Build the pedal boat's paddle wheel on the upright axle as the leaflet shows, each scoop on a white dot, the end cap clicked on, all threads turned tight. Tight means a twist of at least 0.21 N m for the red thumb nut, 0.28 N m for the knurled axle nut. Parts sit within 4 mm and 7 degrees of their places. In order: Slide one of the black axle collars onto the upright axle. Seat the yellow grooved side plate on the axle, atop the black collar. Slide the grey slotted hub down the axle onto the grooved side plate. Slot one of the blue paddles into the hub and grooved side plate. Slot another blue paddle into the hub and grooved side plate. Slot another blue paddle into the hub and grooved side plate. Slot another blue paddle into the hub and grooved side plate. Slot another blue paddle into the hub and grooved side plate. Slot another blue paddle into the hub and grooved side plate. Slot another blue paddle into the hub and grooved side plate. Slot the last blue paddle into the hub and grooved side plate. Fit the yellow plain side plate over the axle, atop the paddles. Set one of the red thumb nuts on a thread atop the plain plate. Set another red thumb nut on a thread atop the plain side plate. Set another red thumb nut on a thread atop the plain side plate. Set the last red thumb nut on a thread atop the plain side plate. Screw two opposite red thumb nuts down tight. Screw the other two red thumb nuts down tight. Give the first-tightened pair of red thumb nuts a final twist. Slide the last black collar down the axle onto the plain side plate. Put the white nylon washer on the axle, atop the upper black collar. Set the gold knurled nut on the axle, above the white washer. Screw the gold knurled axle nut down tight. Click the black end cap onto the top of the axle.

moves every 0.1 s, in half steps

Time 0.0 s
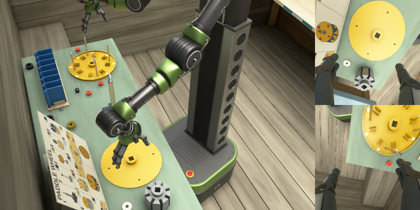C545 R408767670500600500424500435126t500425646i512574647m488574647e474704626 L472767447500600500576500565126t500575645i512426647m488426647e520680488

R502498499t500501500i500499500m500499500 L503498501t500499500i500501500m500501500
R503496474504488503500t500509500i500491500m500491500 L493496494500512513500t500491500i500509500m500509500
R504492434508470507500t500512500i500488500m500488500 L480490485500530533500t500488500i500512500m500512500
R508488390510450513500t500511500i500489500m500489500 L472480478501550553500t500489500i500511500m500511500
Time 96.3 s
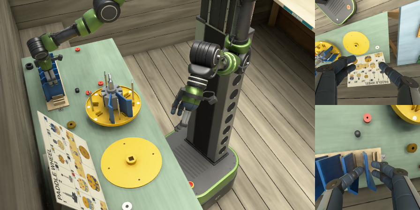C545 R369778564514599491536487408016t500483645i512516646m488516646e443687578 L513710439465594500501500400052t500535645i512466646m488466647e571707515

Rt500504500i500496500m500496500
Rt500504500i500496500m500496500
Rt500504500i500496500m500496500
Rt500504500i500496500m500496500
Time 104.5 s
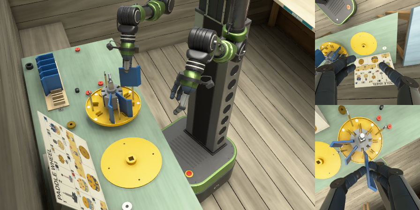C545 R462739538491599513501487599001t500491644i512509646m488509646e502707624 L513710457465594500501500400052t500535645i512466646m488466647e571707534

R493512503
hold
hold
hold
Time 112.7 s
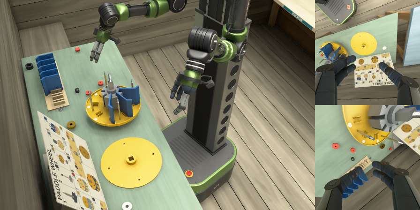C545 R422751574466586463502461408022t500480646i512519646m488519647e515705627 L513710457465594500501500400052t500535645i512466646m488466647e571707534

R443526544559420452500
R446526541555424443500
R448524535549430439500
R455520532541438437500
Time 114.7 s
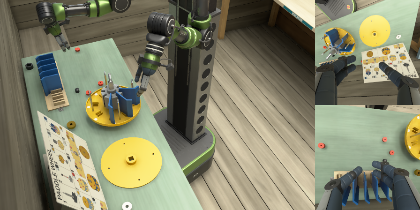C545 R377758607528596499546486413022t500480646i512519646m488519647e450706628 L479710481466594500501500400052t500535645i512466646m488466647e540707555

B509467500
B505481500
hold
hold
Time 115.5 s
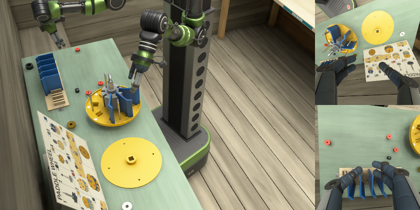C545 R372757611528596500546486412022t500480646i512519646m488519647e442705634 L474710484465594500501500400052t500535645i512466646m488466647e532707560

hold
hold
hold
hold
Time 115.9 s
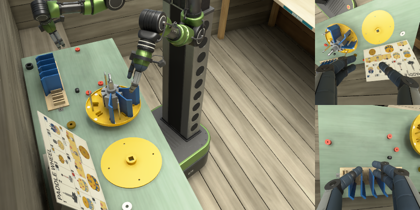C545 R372757611528596500546486412022t500480646i512519646m488519647e442705634 L474710484465594500501500400052t500535645i512466646m488466647e532707560

hold
hold
hold
R470512512500504500500
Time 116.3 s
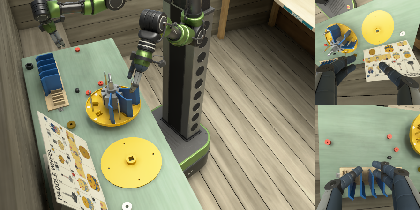C545 R372757611528596500546486412022t500480646i512519646m488519647e442705634 L474710484465594500501500400052t500535645i512466646m488466647e532707560

R439524520500510500500
R408536530500516500500
R396544533501518502500
R401554533501516502500
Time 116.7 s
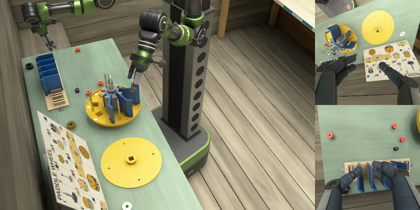C545 R357764615528596497539486409022t500480646i512519646m488519647e431702631 L474710484465594500501500400052t500535645i512466646m488466647e532707560

R418556528501514502500
R449542519
R476522511
hold
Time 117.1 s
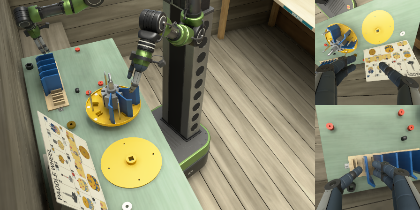C545 R349771618528596496534486407022t500480646i512519646m488519647e420698630 L474710484465594500501500400052t500535645i512466646m488466647e532707560

hold
hold
hold
hold
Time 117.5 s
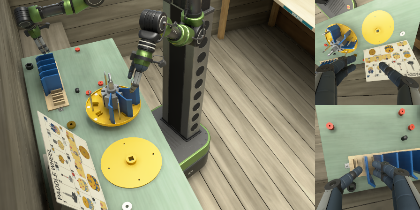C545 R349771618528596496534487407022t500480646i512519646m488519647e420698630 L474710484465594500501500400052t500535645i512466646m488466647e532707560

hold
R502498499
R502498499
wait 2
R504512500
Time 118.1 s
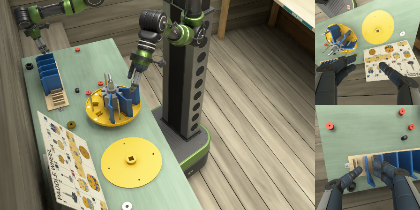C545 R348771618528596496534487407022t500480646i512519646m488519647e420698630 L474710484465594500501500400052t500535645i512466646m488466647e532707560

R507526501
R507538501
R506542499t500501499m500499499
R502534499t500505499i500498500m500496499
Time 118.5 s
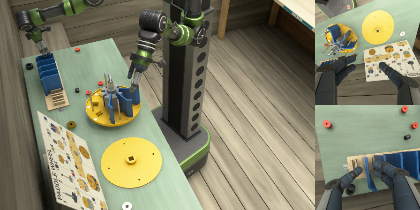C545 R349776618528596496534487407022t500480646i512519646m488519647e419698629 L474710484465594500501500400052t500535645i512466646m488466647e532707560

R502522499t500502500m500498500
R503510501t500503499m500498499
Rt500499500m500500501
hold
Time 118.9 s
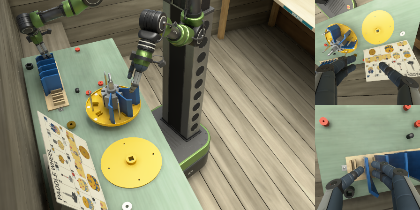C545 R349779618528596496534487407016t500483645i512517646m488516646e418697629 L474710484465594500501500400052t500535645i512466646m488466647e532707560

Rt500503501i500497501m500497501
Ri500496501m500494500
Rt500504500i500495500m500494499
Rt500505500i500494500m500494500
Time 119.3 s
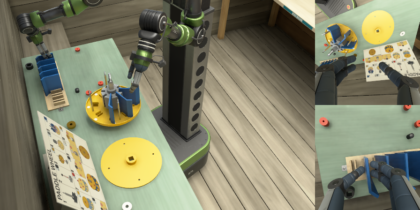C545 R349779618528596496534487407010t500486646i512514647m488512647e419697629 L474710484465594500501500400052t500535645i512466646m488466647e532707560

Rt500505500i500494500m500494500
Rt500505500i500494500m500495500
Rt500500499i500496499m500499499
Rt500509496i500493497m500492497
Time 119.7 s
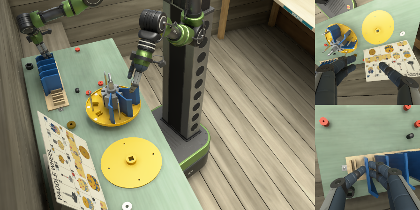C545 R349779618527596496534487407004t500488646i512509648m488509648e419697629 L474710484465594500501500400052t500535645i512466646m488466647e532707560

Rt500518491i500487493m500486493
Rt500524487i500483491m500481491
Rm500482491
hold
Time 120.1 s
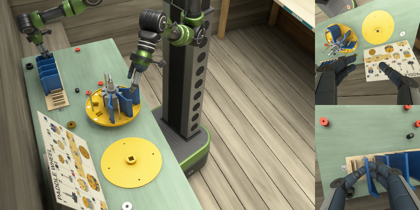C545 R349779618528596496534487407001t500490645i512508646m488508647e419697629 L474710484465594500501500400052t500535645i512466646m488466647e532707560

hold
hold
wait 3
R503456501
R503414501501500502500
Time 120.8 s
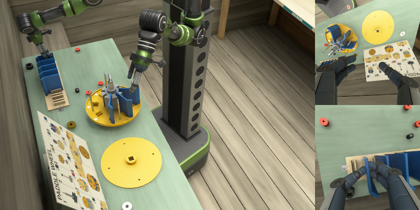C545 R349778618528596496534487407001t500490645i512508646m488508647e419697629 L474710484465594500501500400052t500535645i512466646m488466647e532707560

R504372500498502505500
R514358496496506511500
R534374484486520531500
R559400470476534551500
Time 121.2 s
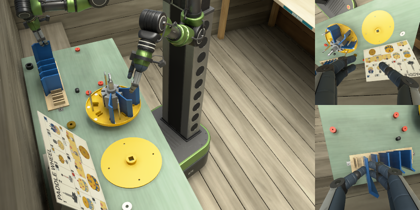C545 R350757617520598493532487406001t500490645i512508646m488508647e427701632 L474710484465594500501500400052t500535645i512466646m488466647e532707560

R585424456463550566500
R602432445454560570500
R616436437447568565500
R624436431440572555500
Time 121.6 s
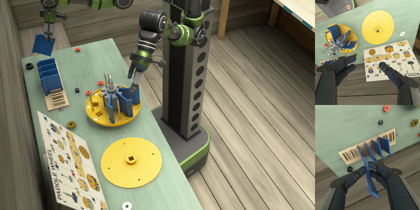C545 R364745608477593471510473404001t500490645i512508646m488508647e456707641 L474710484465594500501500400052t500535645i512466646m488466647e532707560

R629440426434572542500
R632442423430570531500t500521489i500483492m500481491
R633448422428568516500
R633452422427566505500
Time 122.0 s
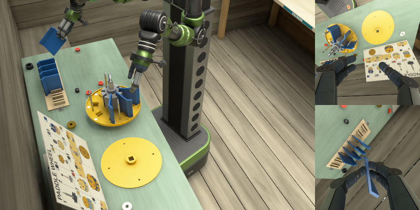C545 R385735595444571457483439422001t500490645i512508646m488508647e478704657 L474710484465594500501500400052t500535645i512466646m488466647e532707560

R636460423428566492500
R638466422427566481500
R639476419430566469500
R640484417434568458500
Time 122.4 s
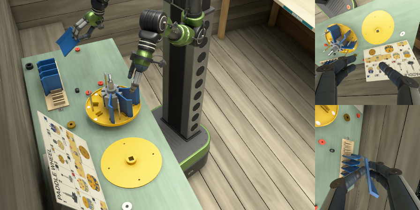C545 R406729582431557456456418464001t500490645i512508646m488508647e476700674 L474710484465594500501500400052t500535645i512466646m488466647e532707560

R636492414441570446500
R635496410449572438500
R628500411456576430500
R624504415464578428500
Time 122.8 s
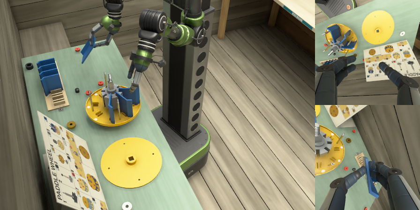C545 R428727567433566465427433513001t500490645i512508647m488508647e463703671 L474710484465594500501500400052t500535645i512466646m488466647e532707560

R617508421473580424500
R611512426482580424500
R598520432492578426500
R586530439497570433500
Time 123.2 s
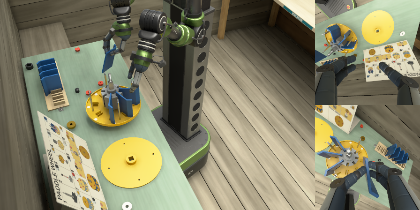C545 R446730555453587483423469555001t500490645i512508647m488508647e459707655 L474710484465594500501500400052t500535645i512466646m488466647e532707560

R562556458500552449500
R539574475500532467500
R518564491
hold
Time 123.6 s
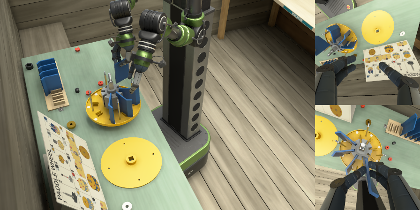C545 R454740549472596493433485573001t500490645i512508647m488508647e459707650 L474710484465594500501500400052t500535645i512466646m488466647e532707560

R504512503
hold
R501500502500500500500
hold
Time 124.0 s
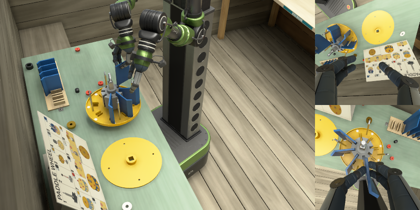C545 R455742550472596492433486573001t500490645i512508647m488508647e459707650 L474710484465594500501500400052t500535645i512466646m488466647e532707560

R500500500502500499500
R500504500504498500500
R500506500
R500508500
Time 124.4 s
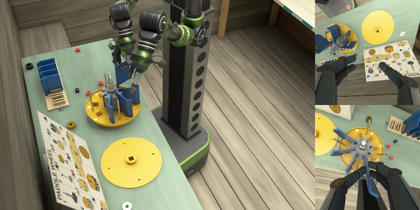C545 R455742549473596494433485572001t500490645i512508647m488508647e459707649 L474710484465594500501500400052t500535645i512466646m488466647e532707560

hold
R501504502
hold
hold
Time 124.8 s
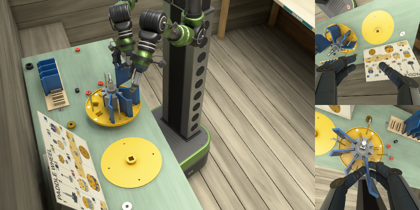C545 R454743549472596494432485572001t500490645i512508647m488508647e459707649 L474710484465594500501500400052t500535645i512466646m488466647e532707560

Rt500520490i500482491m500481490
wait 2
R501498502
R501500502
R502506504
R502516504
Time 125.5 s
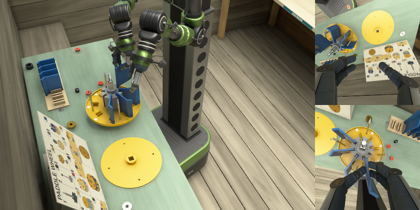C545 R454744549472596494432485572001t500490645i512508646m488508647e459707649 L474710484465594500501500400052t500535645i512466646m488466647e532707560

R502528504
R502528504
hold
R502508504
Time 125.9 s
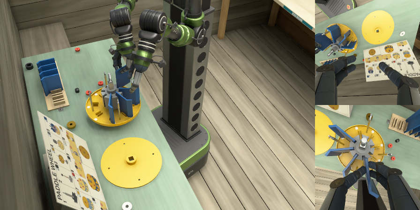C545 R454748549472596494432485572001t500490645i512508646m488508647e459707650 L474710484465594500501500400052t500535645i512466646m488466647e532707560

R501502502500500500500
R501500502
hold
R501502502
R501518502
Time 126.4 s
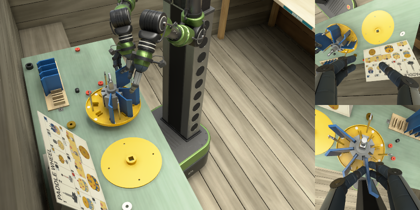C545 R454749549472596495432485572001t500490645i512508646m488508647e459707650 L474710484465594500501500400052t500535645i512466646m488466647e532707560

R501540502
R502556504
R502562504
R502564504
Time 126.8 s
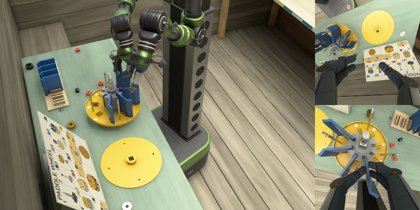C545 R454756549472596495432485572001t500490645i512508646m488508647e459707651 L474710484465594500501500400052t500535645i512466646m488466647e532707560

R502562504
R501550502
R498536501
R497524499
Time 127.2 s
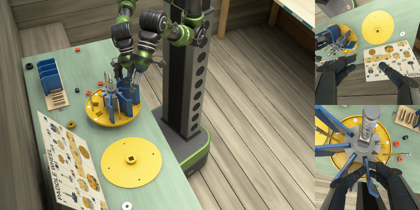C545 R454766549472596495432484572001t500490645i512508646m488508647e459707651 L474710484465594500501500400052t500535645i512466646m488466647e532707560

R498518501
hold
R501504502
hold
R501502502
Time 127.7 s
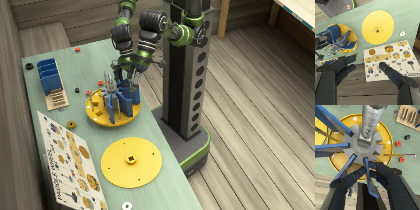C545 R454768549473596494432485572001t500490645i512508646m488508646e459707651 L474710484465594500501500400052t500535645i512466646m488466647e532707560

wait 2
R501500502t500510496i500491496m500490496
R501498502t500499500i500499500m500499500
Rt500499500i500501500m500501500
R501498502t500498500i500503500m500503500
Rt500497500i500504500m500504500
Rt500494500i500507500m500507500
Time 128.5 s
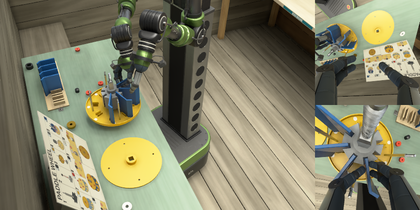C545 R454768549473596495432485572008t500486645i512512647m488512647e459707651 L474710484465594500501500400052t500535645i512466646m488466647e532707560

hold
Rt500497500i500504500
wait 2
R501498502
R501492502t500498501i500502500m500502500
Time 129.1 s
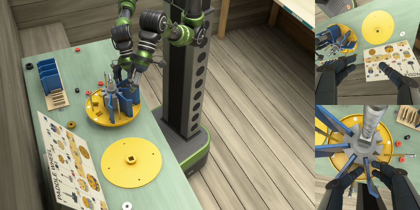C545 R454768549472596495432485572017t500482645i512517647m488517647e459707651 L474710484465594500501500400052t500535645i512466646m488466647e532707560

R501462502
R497428504t500498500
R484404508503502496500
R462404513506506495500
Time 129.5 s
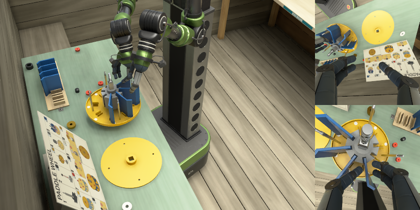C545 R454761549473596494432485572021t500481646i512519647m488519647e460707651 L474710484465594500501500400052t500535645i512466646m488466647e532707560

R427436523510510489500
R397476531515514484500
R376508536517516481500
R369522537517518481500
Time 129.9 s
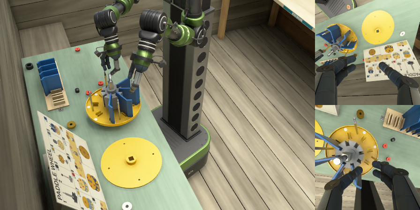C545 R439752553481598503436485576021t500480645i512519647m488519647e461707647 L474710484465594500501500400052t500535645i512466646m488466647e532707560

R367526541517518481500
R367526541515518480500
R367526541515518480500
R368528540515516480500
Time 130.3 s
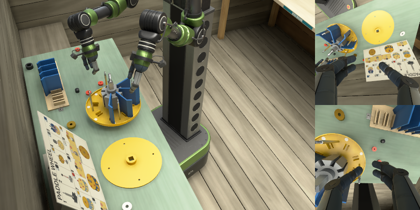C545 R417756560494599513442486581021t500480645i512519647m488519647e457707639 L474710484465594500501500400052t500535645i512466646m488466647e532707560

R367528541515516480500
R367528541514516478500
R367526541514518478500
R367526541511518477500
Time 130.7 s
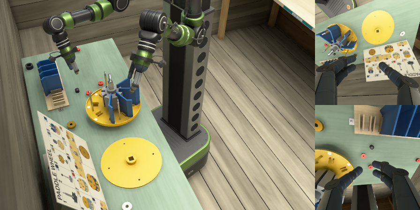C545 R395761566509597521448486585021t500480645i512519647m488519647e444705628 L474710484465594500501500400052t500535645i512466646m488466647e532707560

R367526541511518477500
R370530539511516477500
R385538537510514480500
R404542532508512485500
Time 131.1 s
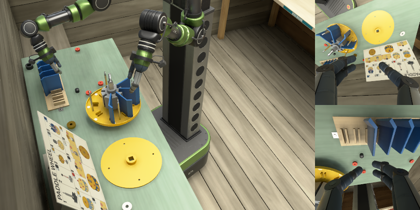C545 R376766571523594525454487588021t500480645i512519647m488519647e424698620 L474710484465594500501500400052t500535645i512466646m488466647e532707560

R442532523505508491500
R473518513
hold
hold
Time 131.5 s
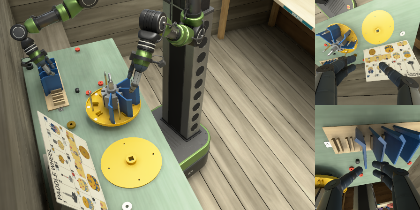C545 R366771575530592527458487590021t500480645i512519647m488519647e414692617 L474710484465594500501500400052t500535645i512466646m488466647e532707561

hold
hold
R499514498
R499528498500502500500
